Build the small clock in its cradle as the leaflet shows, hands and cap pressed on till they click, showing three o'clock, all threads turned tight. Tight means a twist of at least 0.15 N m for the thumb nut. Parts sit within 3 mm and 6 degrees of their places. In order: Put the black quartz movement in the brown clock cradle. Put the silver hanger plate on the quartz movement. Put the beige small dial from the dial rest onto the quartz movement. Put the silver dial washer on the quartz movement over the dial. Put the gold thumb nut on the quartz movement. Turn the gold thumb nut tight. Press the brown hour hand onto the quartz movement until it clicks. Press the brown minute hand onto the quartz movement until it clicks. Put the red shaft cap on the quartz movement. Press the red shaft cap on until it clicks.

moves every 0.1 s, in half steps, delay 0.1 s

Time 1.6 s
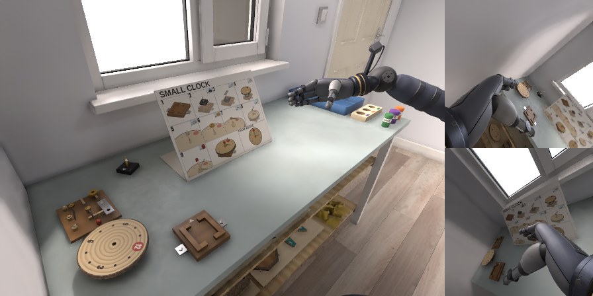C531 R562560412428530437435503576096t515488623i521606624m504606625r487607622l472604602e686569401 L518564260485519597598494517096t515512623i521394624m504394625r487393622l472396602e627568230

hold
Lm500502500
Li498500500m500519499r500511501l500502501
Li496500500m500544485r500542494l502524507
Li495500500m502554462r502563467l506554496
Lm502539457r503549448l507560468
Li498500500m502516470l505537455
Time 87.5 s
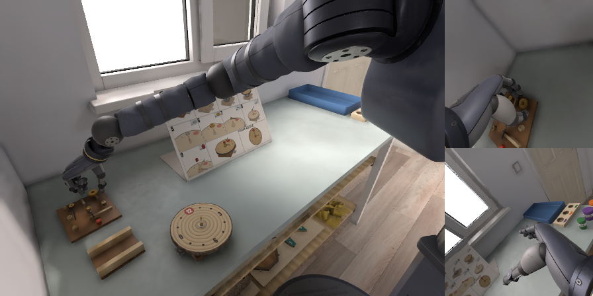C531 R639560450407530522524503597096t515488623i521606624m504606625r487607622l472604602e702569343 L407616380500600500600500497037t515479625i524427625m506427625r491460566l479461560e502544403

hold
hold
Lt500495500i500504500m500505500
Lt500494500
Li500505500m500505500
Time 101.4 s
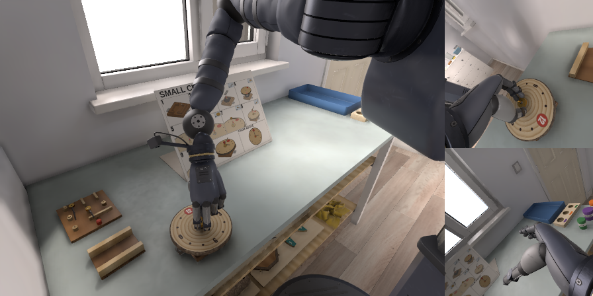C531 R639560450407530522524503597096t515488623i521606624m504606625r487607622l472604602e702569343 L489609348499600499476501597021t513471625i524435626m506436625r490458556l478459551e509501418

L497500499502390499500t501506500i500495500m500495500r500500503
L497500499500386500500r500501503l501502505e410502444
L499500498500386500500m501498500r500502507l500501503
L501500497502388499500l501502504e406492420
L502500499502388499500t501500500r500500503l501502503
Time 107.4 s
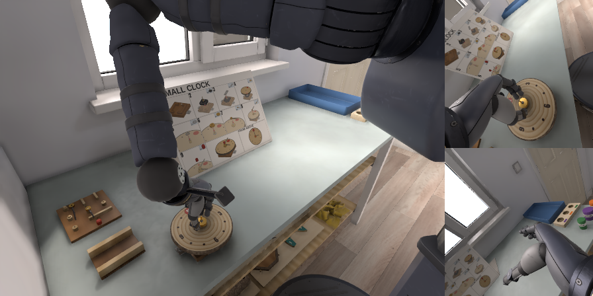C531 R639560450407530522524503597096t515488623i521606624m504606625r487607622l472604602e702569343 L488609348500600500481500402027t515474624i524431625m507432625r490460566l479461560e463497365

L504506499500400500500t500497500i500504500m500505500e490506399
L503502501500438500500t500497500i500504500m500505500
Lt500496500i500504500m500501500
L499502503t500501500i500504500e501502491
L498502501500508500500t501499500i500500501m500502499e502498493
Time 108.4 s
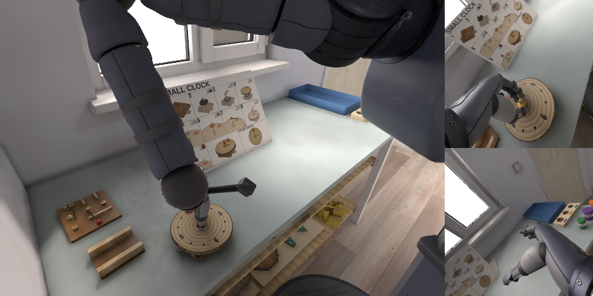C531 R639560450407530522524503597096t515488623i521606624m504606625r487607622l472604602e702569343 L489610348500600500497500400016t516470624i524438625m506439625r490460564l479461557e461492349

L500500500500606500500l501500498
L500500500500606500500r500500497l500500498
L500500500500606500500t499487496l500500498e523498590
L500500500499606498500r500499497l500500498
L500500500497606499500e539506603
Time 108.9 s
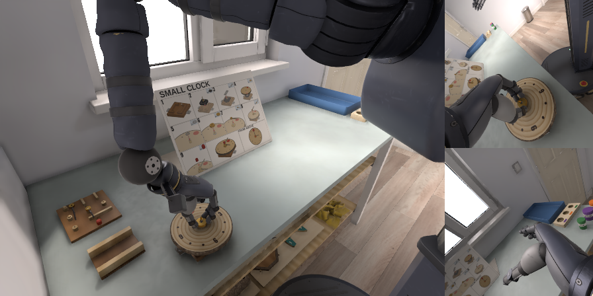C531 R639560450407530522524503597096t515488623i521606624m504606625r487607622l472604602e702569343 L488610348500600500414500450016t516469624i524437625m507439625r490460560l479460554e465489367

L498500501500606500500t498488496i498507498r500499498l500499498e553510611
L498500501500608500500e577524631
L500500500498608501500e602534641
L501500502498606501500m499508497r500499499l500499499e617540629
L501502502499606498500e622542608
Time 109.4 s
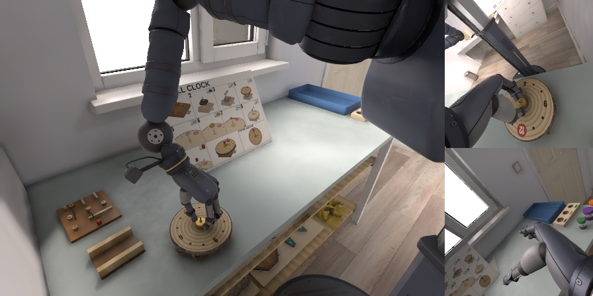C531 R639560450407530522524503597096t515488623i521606624m504606625r487607622l472604602e702569343 L488610348500600500412500547016t515469624i524437625m507438625r490459557l478459552e483494399

L500500500499602498500
L500500500500584500500r500499499
L500500500501560502500e552504530
L500500500498532501500
L500500500498510501500
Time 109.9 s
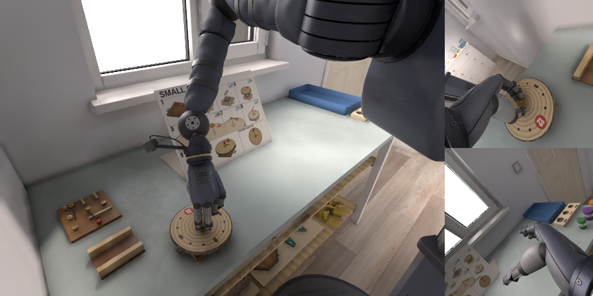C531 R639560450407530522524503597096t515488623i521606624m504606625r487607622l472604602e702569343 L488610348500600500476500597016t515469624i523437625m505438625r490458556l478458551e506500417

hold
L500500500
Lt500491498i499506499m500506498
L500498500t500497499i500502499m500502499
L500498500500498500500t500501500i500499500m500499500
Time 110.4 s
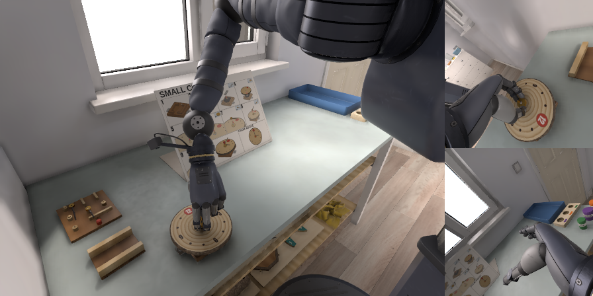C531 R639559450407530522524503597096t515488623i521606624m504606625r487607622l472604602e702569343 L488610348500600499480501598016t514469624i523437625m505438625r490457556l478458551e508500418

L500498500500490500500t500502500i500498500m500498500
L500496500500476500500t500503500i500497500m500497500
L500496500500440500500t500504500i500496500m500496500e471504485
L500498500500406500500t500505500i500495500m500493500r500500503l500501504
L497500499500392500500r500501504l500501503e420506451
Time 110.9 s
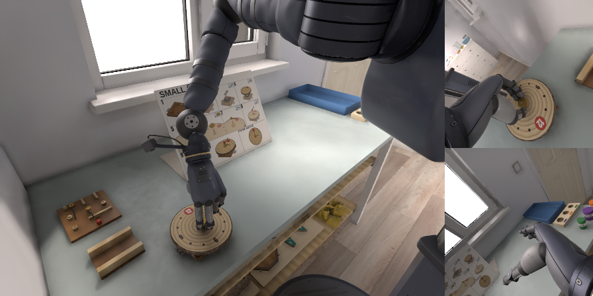C531 R639560450407530522524503597096t515488623i521606624m504606625r487607622l472604602e702569343 L489609348500600499458500591024t514473624i524434625m505435625r490457556l478458551e505501417

L497500499502390499500m501497500r500502507l501502506
L499500498502390499500i500499500r500501504l501501503e408496428
L501500497500390500500r499500503l500500503
L500500500501390502500r500500502l500500502e420494413
L500500500503390501500r500501503
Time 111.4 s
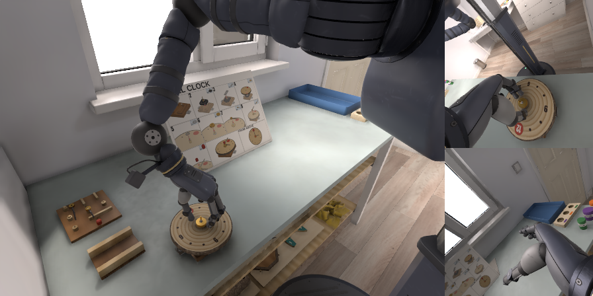C531 R639560450407530522524503597096t515488623i521606624m504606625r487607622l472604602e702569343 L488609348500600499400500500032t514476624i524430625m506429625r490459563l478460557e479501396

L502500499502390499500t501501501r500500502
L501500497500390500500r500500502l501500501
L502500499500390500500r500500501e454492406
L502500499501392502500t500495500i500504500m500505500
L500498500501392502500t500494500i500505500e465480391
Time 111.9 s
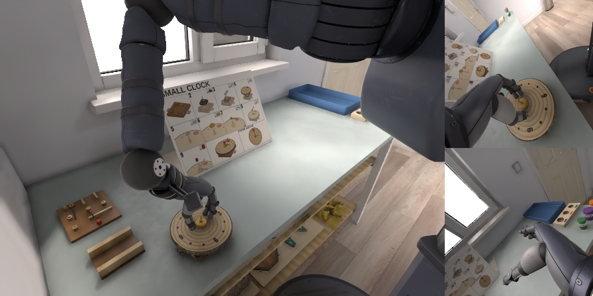C531 R639560450407530522524503597096t515488623i521606624m504606625r487607622l472604602e702569343 L489609348501600500442500418033t515477625i524429625m506429625r490460566l479461559e467499376

L497498499501392502500t500494500i500505500m500506500e469470368
L502502499503390501500t500495500i500505500m500506500e478486369
L504506499500398500500t500495500i500505500m500506500e490506395
L503504501500438500500t500500499i500505500m500506500
L501502502500480500500t501496499i500501500m500502499
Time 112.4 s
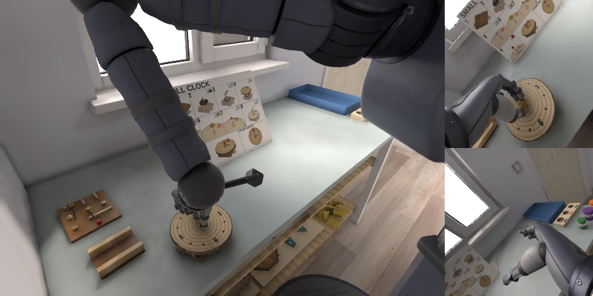C531 R639559450407530522524503597096t515488623i521606624m504606625r487607622l472604602e702569343 L489610348500600501540501408018t514471625i524437626m506438626r490460566l479461559e460496345

Lt503489497i499502499m500504498r500500498l500500499
L500502500498510501500t504483496i499504498m499505497r500500497l500500497
L498502501501546502500t504483495i499505498m499506497r500500497
L499502503501586502500i499506498r500500497l501500497
L499500503500606500500i499507498r500500497
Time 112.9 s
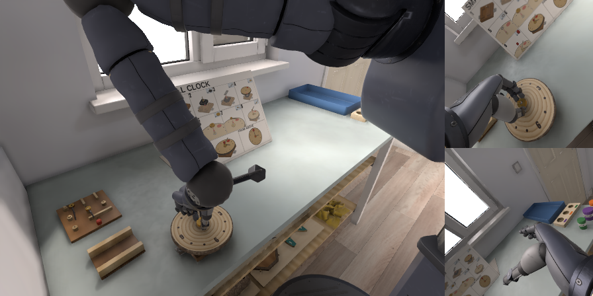C531 R639559450407530522524503597096t515488623i521606624m504606625r487607622l472604602e702569343 L489610348500600501536501407016t515469624i524437625m506439625r490460564l479461557e460495345

L499500503500610500500t501486496r500500497l501499498
L498502501500610500500r500500497l500500498
L500502500500608500500
L500500500500608500500t500485496r500499497l500500498
L498500501498610501500e524500591
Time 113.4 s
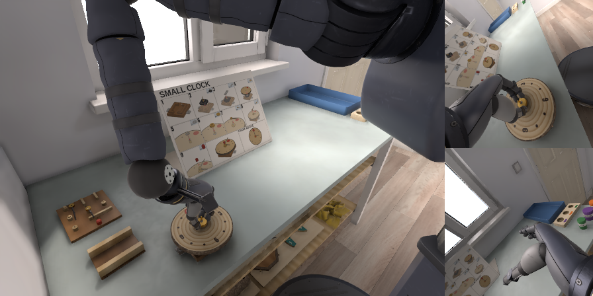C531 R639560450407530522524503597096t515488623i521606624m504606625r487607622l472604602e702569343 L489610348500600501442501419016t516469624i524437625m505440625r490460559l479460554e462490357

L498502501498610501500
L500502500500608500500t499487496i499508497r499499499l500499499
L498500501500608500500
L497502499500608500500e574524628
L498502501498606501500i498508498r500499499l500499499e600536640
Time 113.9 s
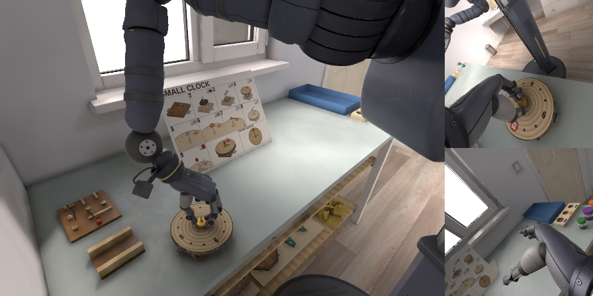C531 R639560450407530522524503597096t515488623i521606624m504606625r487607622l472604602e702569343 L489610348500600500400500508015t516468624i524437625m505439625r490458557l479459552e472490384

L501502502498606501500e615542628
L501502502500606500500e622542608
L500502500499602498500
L498502501498584501500
L498500501498560501500e549506527
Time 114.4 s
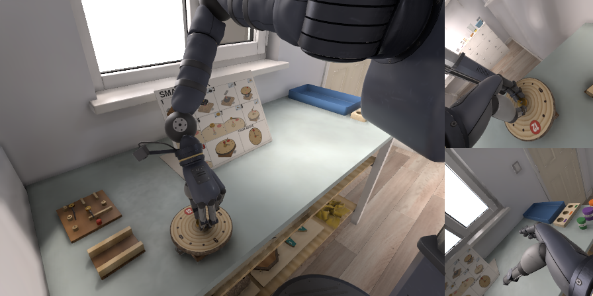C531 R639560450407530522524503597096t515488623i521606624m504606625r487607622l472604602e702569343 L489610348500600500453500588016t515468624i524436625m505439625r490458556l478458551e501499414

L498500501500532500500e532510516
L498502501500510500500
Lt499492498i499507498m501504499r500499500
Lt499490497
Lt499492498i499506499
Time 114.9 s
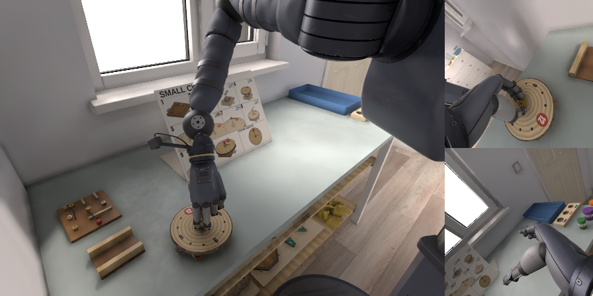C531 R639560450407530522524503597096t515488623i521606624m504606625r487607622l472604602e702569343 L489610348500600499480501598016t515468624i524436625m506439625r490457556l478458551e508501418

Lt500497499i500502499m500502499
L498500501500498500500t501501500i500499500m499500500r500501500
L498498501500490500500t501502500i500498500m499498500
L498498501500476500500t501503500i500497500m499497499
L499498498501440502500t500504500i500496500m500496499e466502483
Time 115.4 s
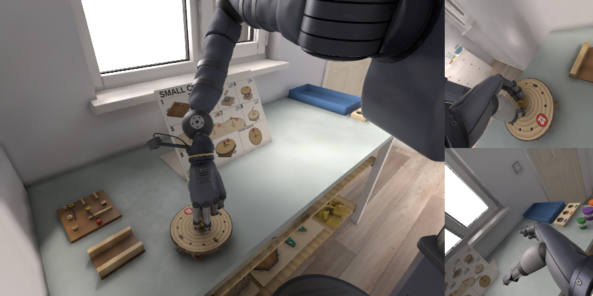C531 R639560450407530522524503597096t515488623i521606624m504606625r487607622l472604602e702569343 L489610348500600499477501597019t515470624i524435626m505437626r490458556l478458551e508501418

L501498497501406502500t500506500i500495500m500494500r500501504l500502504
L499500498502392499500m501495500l500501503e420502453
L497500499502390499500r500501507l501502505
L500500500502390499500r500501505e411500429
L502500499500390500500r500501505l500500502e411492418
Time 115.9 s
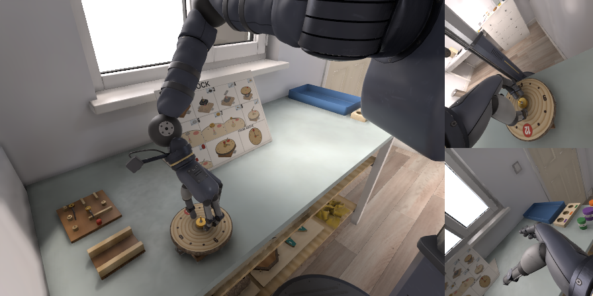C531 R639559450407530522524503597096t515488623i521606624m504606625r487607622l472604602e702569343 L488609348500600499408500540032t515477624i524429626m506430625r490459562l479460555e488502405

L500500500500390500500r500500502l500500502
L499500498502390499500r500500502
L499500498502390499500l501501502e437494408
Re498506501 L502500499502390499500l500500502
L504498499501390502500
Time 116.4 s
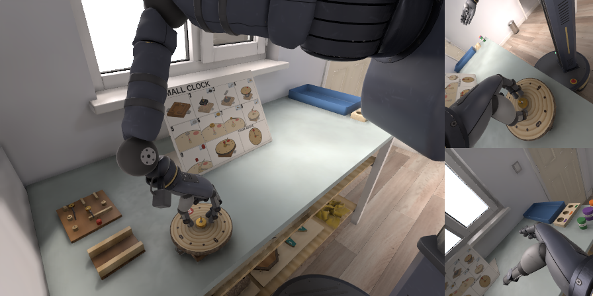C531 R639560450407530522524503597096t515488623i521606624m504606625r487607622l472604602e702570343 L488610348501600500414500449032t515477624i524429626m506430625r490460566l479461558e472500386

L502498499501392502500t500496500i500505500m500503500l500500501
L500500500501392502500t500495500i500506500m500504500e467486397
L498500501501392502500i500506500m500504501e472478374
L500502500500392500500t500496500i500506499m500504500e481484370
L504504499500398500500t500496500i500506500m500505500e490504395
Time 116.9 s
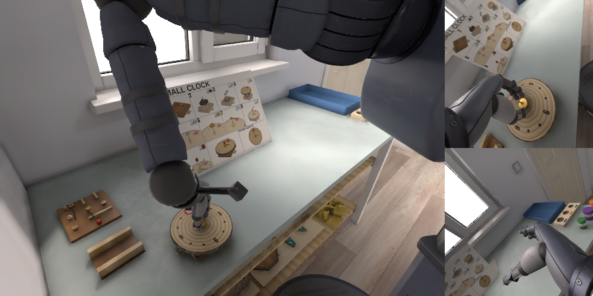C531 R639560450407530522524503597096t515488623i521606624m504606625r487607622l472604602e702569343 L488609348500600500501500400023t515473624i524435626m506433625r490460566l479461560e462496357

L504504500500436500500t500499500i500505500m500505500
Lt501501500i499499500m500505500
Lt501496499i499503499m500501499
L498502501500508500500t502489497i499505498m500502498r500500498l500500498
L498502501500546500500t502485496i499507498m500503498r500500497l501500497
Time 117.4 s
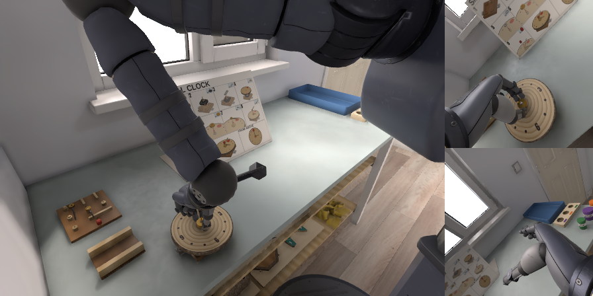C531 R639560450407530522524503597096t515488623i521606624m504606625r487607622l472604602e702570343 L489610348500600500548500412019t514473625i524439625m506439625r490460566l479461560e460497344

L498500501500586500500t502488497i499505498m500503499
L498500501500604500500i499506498r500500497l501499497
L500502500500606500500t501488497i499508498m500503499r500500497
L500500500500606500500t501486497m500504499r500500497l500500498
L500500500500606500500t501485496i498509497r500500497l500500498
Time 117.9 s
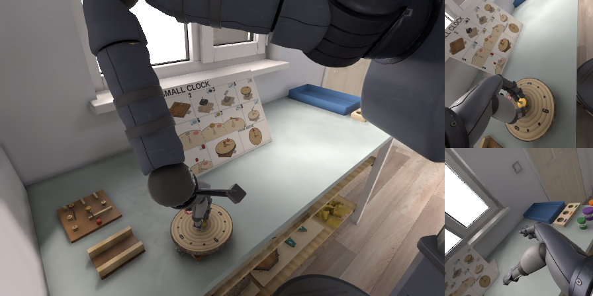C531 R639560450407530522524503597096t515488623i521606624m504606625r487607622l472604602e702570343 L489610348500600500477500403017t515471624i524438625m506439625r490460562l479460555e461492352

L500500500499608498500m500504498l500500498
L498500501499608498500t500487496r500499497l500499498e522500588
L498502501500606500500
L500502500500606500500
L500500500499606498500r499499499l500499499
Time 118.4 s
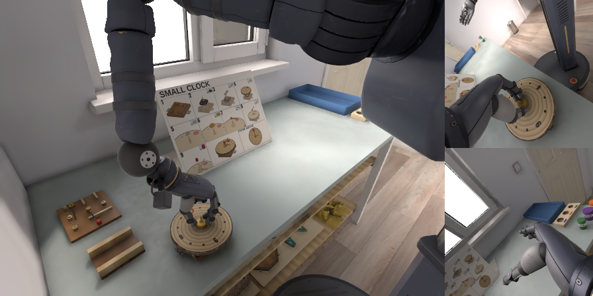C531 R639559450407530522524503597096t515488623i521606624m504606625r487607622l472604602e702569343 L488610348500600500405500468016t515469624i524438626m506439624r491459558l479460552e467490373

L498500501499606498500e576524627
L499502503500606500500e598534634
L501502502498606501500i499511497r500499499l500499499e617540629
L501502502498606501500e625540611
L500500500500602500500e609528579
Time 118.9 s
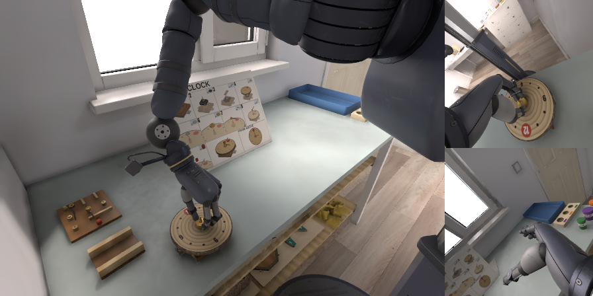C531 R639560450407530522524503597096t515488623i521606624m504606625r487607622l472604602e702569343 L488610348500600500423500563016t514469624i524437626m506438625r490458557l478458551e489496405

L500500500500584500500
L500500500500560500500
L498500501500532500500e526504513
hold
hold
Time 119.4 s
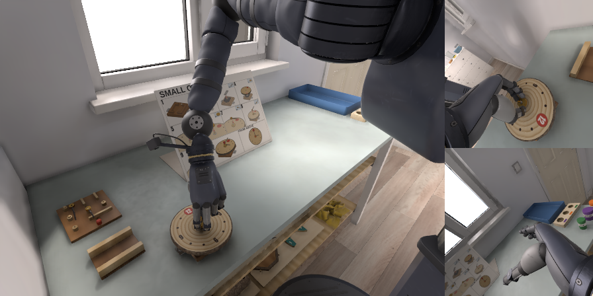C531 R639559450407530522524503597096t515488623i521606624m504606625r487607622l472604602e702570343 L489610348500600500479500598016t513469624i525438626m506438625r490458556l478458551e507500417

hold
Lt502491498i498508498m500504499r500499500
L500500500t501497499i499503499m500501499r500499500
L500498500500490500500t500501500i500499500m500499500r500501500
L500498500500474500500t500502500i500498500m500498500r500501500
L500498500500440500500t500503500i500497500m500497500e474506488
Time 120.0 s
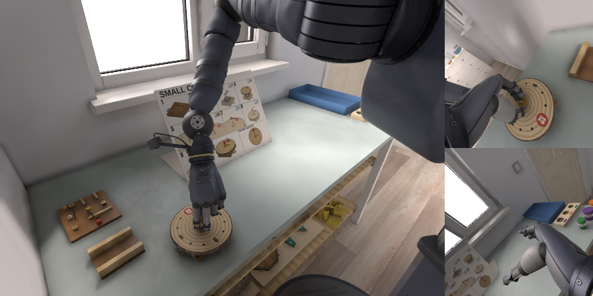C531 R639560450407530522524503597096t515488623i521606624m504606625r487607622l472604602e702570343 L489610348500600500478500597018t513470624i525437626m507437625r490457556l478458551e507500418

L500498500500406500500t500504500i500496500m500496500e444508470
L499500498500392500500t501505500i500492499m500494500r500500503l500502503
L499500496500390500500t501504500i499495499m500496500r500501504l500501503e413502441
L499500498500388500500r500501507l501502506
L500500500502388499500t501502500l500501504e412492420
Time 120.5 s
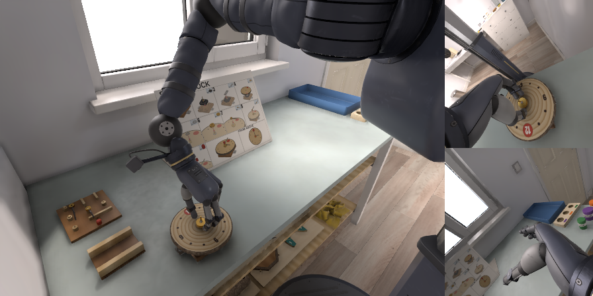C531 R639560450407530522524503597096t515488623i521606624m504606625r487607622l472604602e702569343 L488609348500600499413500550031t514475624i524429625m507430625r490459559l478459553e493502409

L499500498502390499500r500501504l500500503
L501500497502390499500r500500502l500500502e428492412
L502500499500390500500r500500502
L502498499500390500500e445488405
L500498500501392502500l501500501
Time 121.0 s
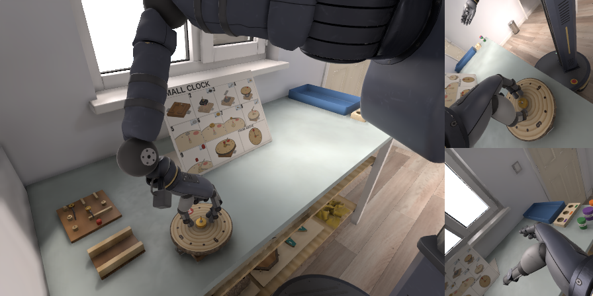C531 R639560450407530522524503597096t515488623i521606624m504606625r487607622l472604602e702570343 L489610348501600500414501449033t515477624i524429625m507430625r490460565l478460558e472501386

L502500499501392502500t500497500i500503500m500503500l501501501
L499500498501392502500i500504500m500504500e465482391
L497500499501392502500t500497500i500504500m500504500e470476370
L503502501502390499500t500497500i500504500m500504500e479484371
L504504499500398500500i500504500m500504500e490504395
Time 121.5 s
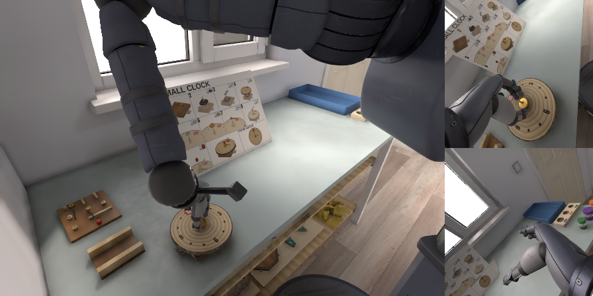C531 R639560450407530522524503597096t515488623i521606624m504606625r487607622l472604602e702569343 L488609348500600500501500400026t515474624i524433625m507433625r490460566l479461559e462496357

L504504500500438500500t500497500i500504500m500504500
L501502502498480501500t500497500i500504500m500504500
Li500504500m500499500
L498500501500508500500t500502500i500505500
L497502499500546500500i500505500
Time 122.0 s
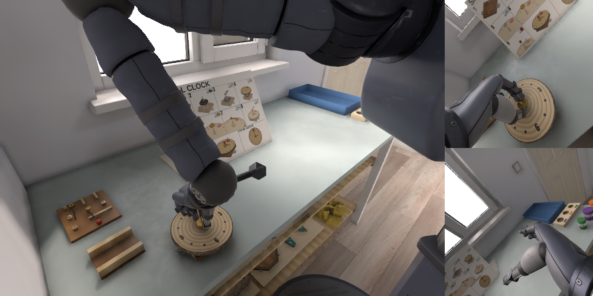C531 R639560450407530522524503597096t515488623i521606624m504606625r487607622l472604602e702569343 L489610348500600500548500412019t515472624i524439625m507437625r490460566l479461559e460497344

L497502499501586502500t500498500i500501500m500501500
L499500498500604500500t500492499i499501499m500503499r500500499l500500499
L499500498500608500500t500487497i499503498m499505498r500500497l500500497
L498500501500608500500t500485496i499507497m499506498
L498500501500608500500i499508497r500500497l501499497
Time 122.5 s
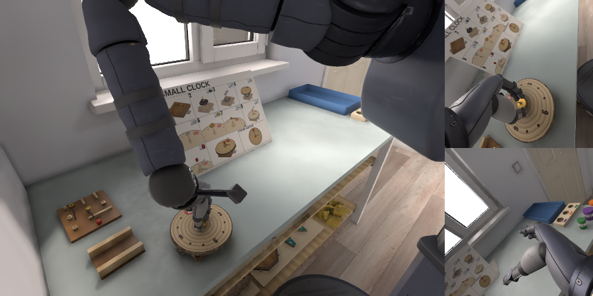C531 R639560450407530522524503597096t515488623i521606624m504606625r487607622l472604602e702569343 L489610348500600500478500403018t516472624i524439626m506438624r490460565l479461558e461492352

L498500501500610500500r500500497
L496500501500610500500l501499498e523498590
L496500501500608500500r500500497l500500498
L499500503497608499500l500500498
L499500503498610501500r500500497l500500498
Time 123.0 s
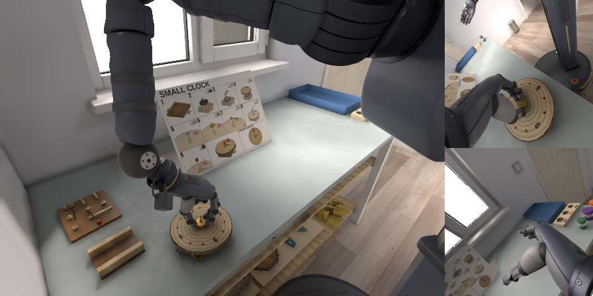C531 R639560450407530522524503597096t515488623i521606624m504606625r487607622l472604602e702569343 L489610348500600500406500467016t516470624i524439625m506438625r491460560l479460554e467490372

L499500503500610500500e576522627
L499500503500608500500e598534634
L501502502499608498500t499488497r499499499l500499499e618542631
L501502504499608498500e625544611
L501502502500606500500
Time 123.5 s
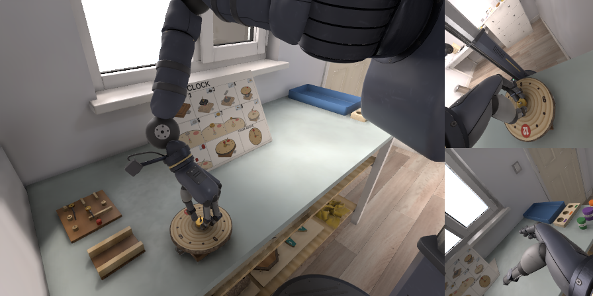C531 R639560450407530522524503597096t515488623i521606624m504606625r487607622l472604602e702569343 L488610348500600500422500563016t515470624i524439625m506438625r490460557l479460552e489496405

L501500502500588500500r500499499l500499499
L501500502498562501500e554510529
L500500500498534501500
Lt500491497r500498499
Lt500493498i499505498m500504498
